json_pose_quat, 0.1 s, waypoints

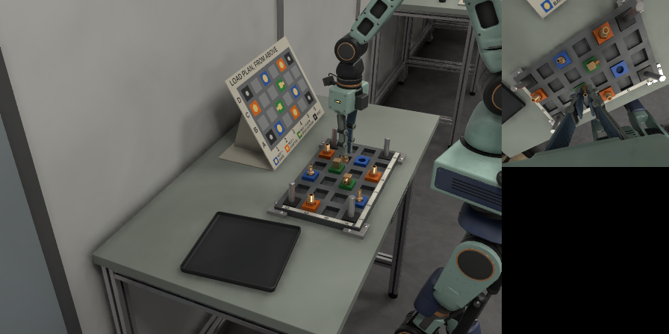R 366 121 123, -1 1 -100, 0 -100 -1, 10. Base. Camera -336 1234 871, 59 -62 -53, -74 -67 -4
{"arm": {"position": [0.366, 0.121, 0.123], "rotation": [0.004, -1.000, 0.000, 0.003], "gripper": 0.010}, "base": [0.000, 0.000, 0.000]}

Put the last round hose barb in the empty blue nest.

{"arm": {"position": [0.373, 0.039, 0.103], "rotation": [-0.004, -1.000, -0.004, 0.005], "gripper": 0.001}}
